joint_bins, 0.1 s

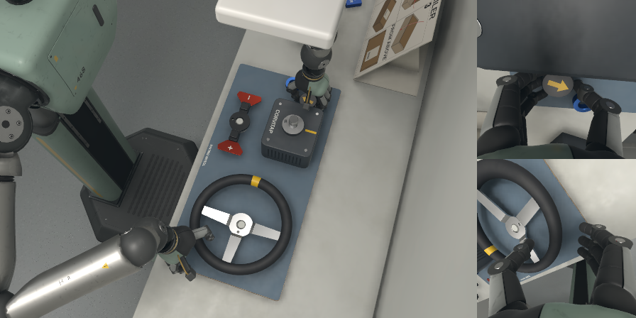R joints 35 67 -49 126 -74 -27 -99, 427 -273 96, 24 16 -96, -56 -79 -27, 72, tips 0 -46 145, 23 43 146, 0 43 146, -23 43 146. L joints 81 35 -106 78 -67 -3 134, 578 245 35, 1 -1 -100, -100 -1 -1, 47, tips 0 35 144, 23 -21 146, 0 -30 147, -23 -21 145. Torso joints 815. Base. Camera 657 -437 1283, -16 33 -93, 94 32 -5

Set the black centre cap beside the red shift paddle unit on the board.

128 128 128 128 128 128 128 146 128 128 128 128 128 128 128 128 128 128 128 128 130 129 128 131 126 129 124 66 128 128 128 128 128 128 128 128 128 128 128 128 128 128 128 128
